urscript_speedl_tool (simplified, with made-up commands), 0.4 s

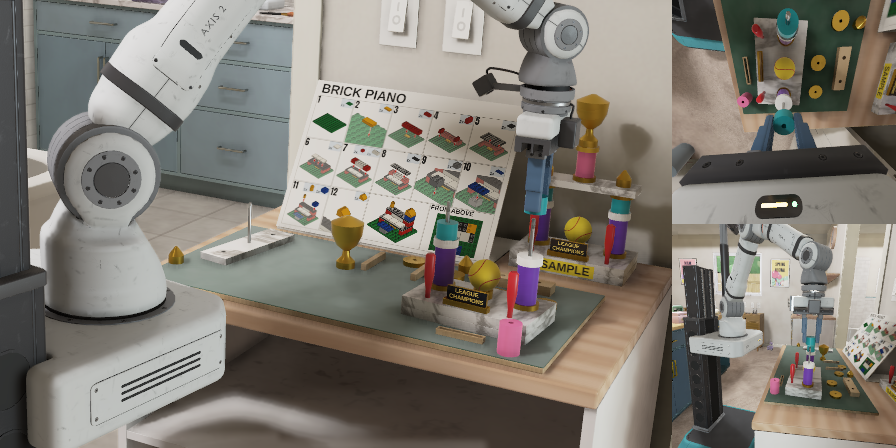R 286 378 1441, 0 100 1, 40 -1 92, 27. Base. Camera 568, 1 28 96, 100 -5 0

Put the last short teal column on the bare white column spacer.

speedl(in_tool([0.000, -0.001, 0.066, 0.00, 0.00, 0.00]), a=5)
rq_move(200)
set_base([0.000, 0.000, 0.000])
